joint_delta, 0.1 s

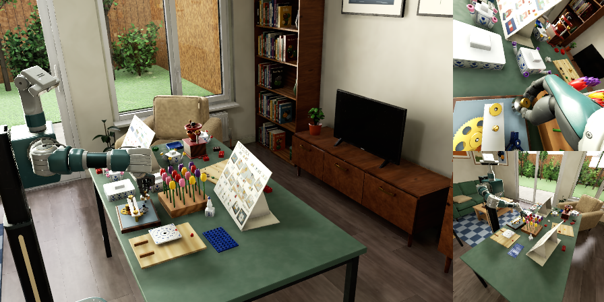R joints 87 25 -116 109 45 -39 57, 463 84 846, -2 0 -100, 63 78 -1, 19, tips 14 29 124, 24 65 125, 7 63 125, -10 40 63, -21 39 57. Torso joints 705. Base. Camera 90 -1713 1787, 39 84 -38, 90 -43 -4

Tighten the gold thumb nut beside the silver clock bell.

R485505516507475475531499t501502500i500500500m500499500r499500503l500500502 B500500500
